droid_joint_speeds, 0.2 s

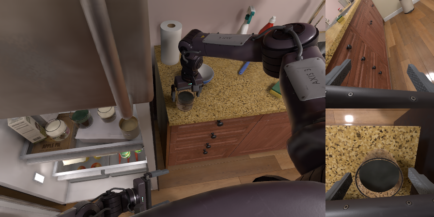R joints 88 34 -116 60 -65 11 -55, 586 -304 258, 0 0 -100, 10 99 0, 110. L joints 30 39 -98 97 -2 11 -15, 259 -86 176, 3 -92 -38, -77 22 -60, 110. Torso joints 895. Camera 126 -25 877, 56 -20 -81, -34 -94 0

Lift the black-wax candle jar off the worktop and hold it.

[-0.02, -0.02, -0.01, -0.04, 0.02, 0.01, -0.01, 0.00, 0.00, 0.00, 0.00, 0.00, 0.00, 0.00, 0.00, 0.00, 0.000]
